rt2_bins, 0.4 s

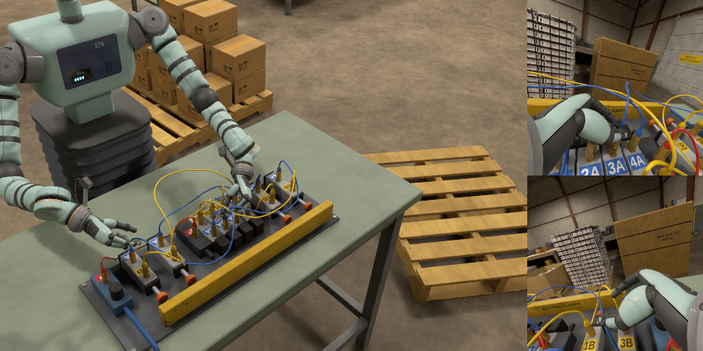R 619 -202 169, 27 82 -51, 95 -31 1, 19, tips 13 17 105, 13 61 105, 5 37 63. L 646 55 108, 4 -86 -52, -100 -4 0, 0, tips 13 -31 105, 14 -44 106, 5 -37 63. Base. Camera 1435 -538 1036, -57 53 -63, 67 75 2

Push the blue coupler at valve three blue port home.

0 128 128 128 128 128 128 194 128 128 128 128 128 128 128 128 128 128 129 128 128 128 128 255 129 119 124 130 137 124 128 128 125 128 128 128
